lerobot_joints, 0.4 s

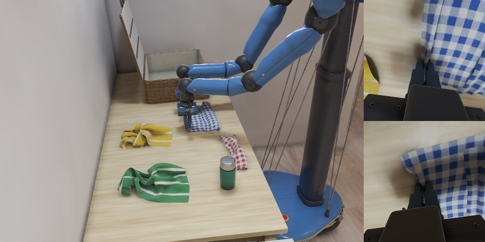R joints -1 21 73 0 -94 91, 568 -205 18, 1 0 -100, -100 -1 -1, 8. L joints -27 35 51 0 -85 -63, 573 -36 17, 1 0 -100, -100 0 -1, 8. Torso joints 716. Base. Camera 675 1417 926, -4 -86 -52, -99 9 -6
{"right_j1.pos": -1.3, "right_j2.pos": 21.4, "right_j3.pos": 72.7, "right_j4.pos": 0.1, "right_j5.pos": -93.7, "right_j6.pos": 91.0, "right_grip.pos": 8, "left_j1.pos": -27.1, "left_j2.pos": 34.8, "left_j3.pos": 50.6, "left_j4.pos": 0.0, "left_j5.pos": -84.9, "left_j6.pos": -62.8, "left_grip.pos": 8, "t1.pos": 715.6, "forward.pos": 0.0, "left.pos": 0.0, "turn_left.pos": 0.0}

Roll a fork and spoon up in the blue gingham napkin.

{"right_j1.pos": -1.4, "right_j2.pos": 16.6, "right_j3.pos": 87.3, "right_j4.pos": -0.1, "right_j5.pos": -100.5, "right_j6.pos": 91.4, "right_grip.pos": 5, "left_j1.pos": -28.8, "left_j2.pos": 28.5, "left_j3.pos": 69.0, "left_j4.pos": -1.6, "left_j5.pos": -95.1, "left_j6.pos": -60.9, "left_grip.pos": 6, "t1.pos": 715.9, "forward.pos": 0.2, "left.pos": -0.1, "turn_left.pos": 0.0}
